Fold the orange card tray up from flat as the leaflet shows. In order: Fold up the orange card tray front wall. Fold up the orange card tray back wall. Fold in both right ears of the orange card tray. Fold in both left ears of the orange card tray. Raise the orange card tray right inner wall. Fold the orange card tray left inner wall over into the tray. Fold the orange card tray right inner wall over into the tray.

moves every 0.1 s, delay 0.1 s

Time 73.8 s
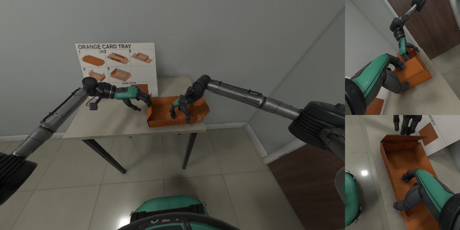C550 R512617344511596474425525561072t515503624i524592625m506589625r490540566l479539560e594557294 L469601349546589507412546485040t515481624i524426625m506425625r490460566l478461560e403574266

Rm500519500 L516508504498500513500e504490512
Rm500520500 L512509503498500514500e503489512
L509510503498500514500e504490511
L507512502498500513500i500498501
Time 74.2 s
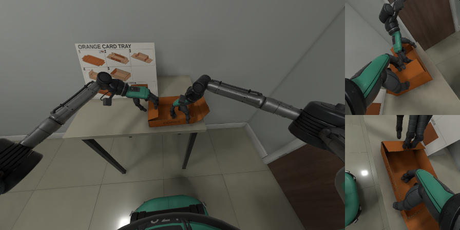C550 R512617344511596474425525561073t515503624i524592625m506589625r490540566l479539560e594557294 L475604350527596505405528485040t515481624i524427625m506425625r490460566l478461560e406570271

Rm500521500 L505510502498500509500
L502505502499500504500i500498501
Rm500521500
hold
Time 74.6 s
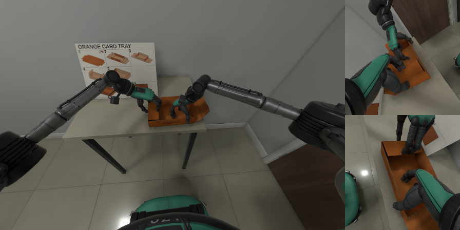C550 R512617344511596474425525561073t515503624i524592625m506590625r490540566l479539560e594557294 L476607350517599503403517484042t515482624i524425626m506425625r490460566l478461560e408568274

Lt500499501
Rm500522500 L499505502i500500499
L499511501
L498515501
L497516501t499497500
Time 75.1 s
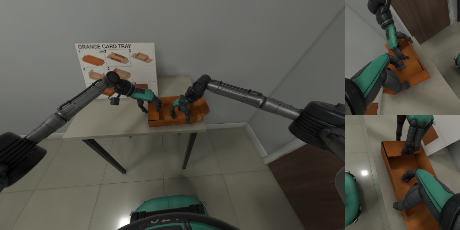C550 R512617344511596474425525561073t515503624i524592625m506590625r490540566l479539560e594557294 L476609350517599503403517484041t515481625i524425625m506425625r490460566l478461560e408568274

Rm501522500 L495515502504499500500t500498499
L494514503511498501500t500491498i500503500m500503500r500500499l501500499
L492513502516497503500r500500498l501500498
L492513500517496503500
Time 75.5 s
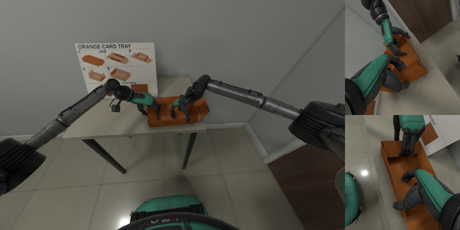C550 R512617344511596474425525561073t516503624i524592625m506590625r490540566l479539560e594557294 L475614351516598511403518484038t515478624i524424625m506425625r490460565l479461560e406571271

Rm500521500 L491512500512497503500t500498500i499505500l500500498
L491511501505499502500t501499500r500500499
L491510502t501500500m500504499
R501512500496500497500m499515500 L491509502t501499500i500505500m500503499
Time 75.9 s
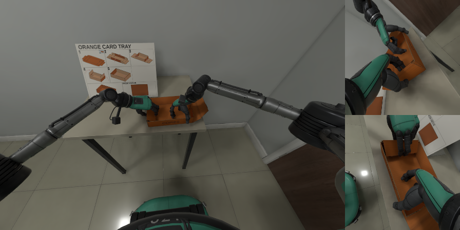C549 R512616344511596474425525561076t516503624i524592625m507596625r490540566l479539560e594557295 L472616351514595529403519484034t515473623i524423625m506424625r490460564l479461557e401573264

Rm499513501 Lt500499500
Rm498512501
Rm498511501 L494508502
Rm498510502
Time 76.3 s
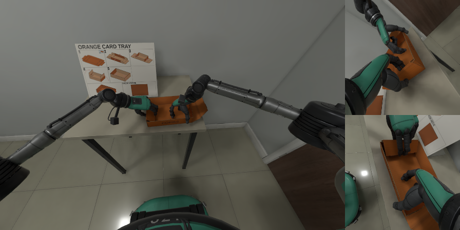C549 R512616344511596474425525561076t516503624i524592625m508597625r490540566l479539560e594557295 L471616351514595529403519484035t516472623i524422625m506423625r490460563l479461557e400573264

Rm497509502 L495508502
Rm497508502 L497508502
Rm497507502
Rm497507502
R503513499m498506502
